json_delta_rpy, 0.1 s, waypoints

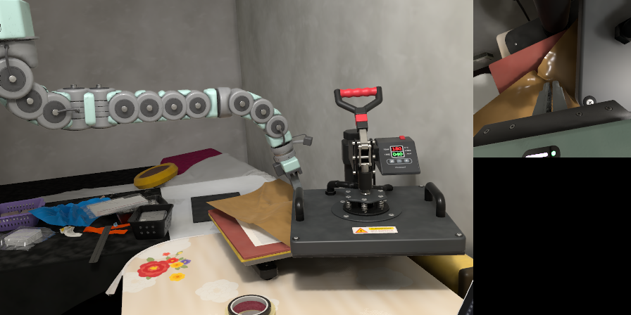R 872 62 885, 29 0 -96, -8 -100 -3, 6. Base. Camera 422 -1310 1382, 18 95 -24, 98 -20 -8

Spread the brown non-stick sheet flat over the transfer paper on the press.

{"arm": {"position": {"x": -9.4, "y": 1.5, "z": 30.0}, "rotation": {"roll": 0.0, "pitch": 0.0, "yaw": -0.1}, "grip": 0.07}, "base": {"forward": 0.1, "left": 0.0, "turn_left": 0.0}}
